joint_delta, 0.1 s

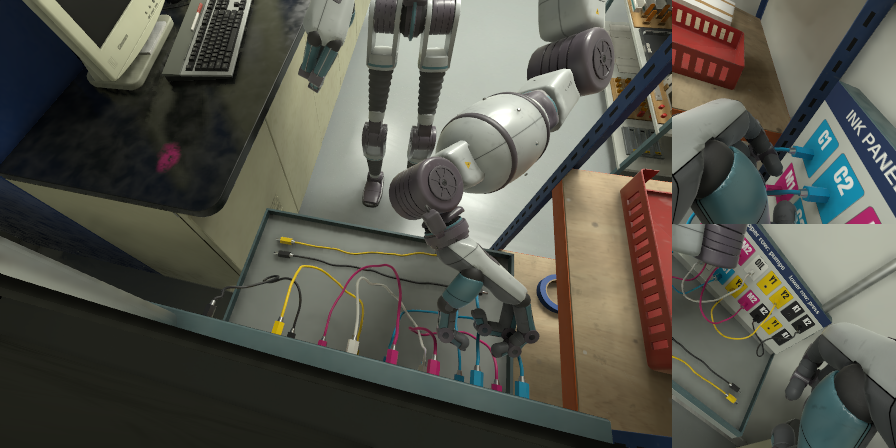R joints 99 49 -92 139 46 -107 84, 518 -169 1137, 4 -31 -95, 99 -9 7, 16, tips 24 33 133, 25 84 136, 9 55 93. L joints 59 14 -51 74 -16 -86 150, 930 129 1006, 83 -7 -55, -3 -100 8, 17, tips 24 -32 134, 25 -84 136, 8 -54 94. Torso joints 555. Base. Camera 1015 -30 1539, -45 -14 -88, -15 99 -7

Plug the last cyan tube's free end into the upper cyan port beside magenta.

R500500500501500499501501t500500500i500501499m500500500 L490518497557505464486500t499500500i500500500m500500499 B500500500
